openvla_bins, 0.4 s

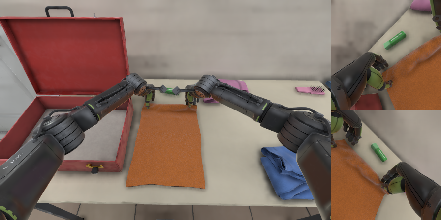R 113 -30 771, 0 66 75, -14 -75 65, 0, tips 14 39 124, 22 53 126, 3 53 126, -13 47 122, -28 49 110. L -77 -39 808, 0 68 74, -18 72 -67, 44, tips 14 -17 124, 22 -76 127, 4 -76 126, -13 -76 122, -28 -78 109. Base. Head 0 48. Camera 610, 0 -67 -74

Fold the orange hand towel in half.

128 128 128 128 128 128 0 128 128 128 128 128 128 128 128 128 128 128 128 128 128 128 129 132 134 128 128 128 113 129 127 129 128 128 127 128 128 128 128 128 128 128 128 128 128 128 128 128 128
